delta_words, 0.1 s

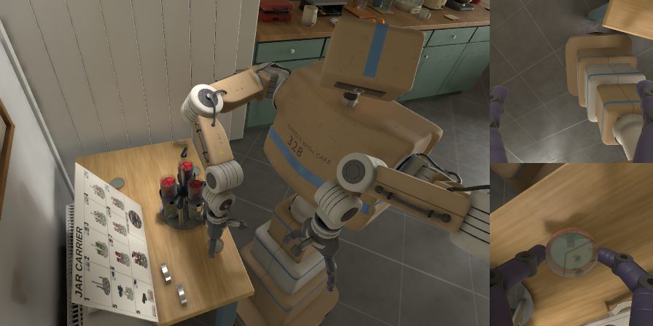R -3 878 522, 0 100 0, -18 0 -98, 48, tips 0 -32 146, 0 32 146. L 222 682 370, 0 100 0, -62 0 79, 126, tips 0 75 146, 0 -74 147. Base. Camera 955, 7 70 71, 99 -10 0

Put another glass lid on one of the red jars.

R left 9 up 46 away 16 ccw 2 close 15t500511497i500482496 L right 0 tipaway 0
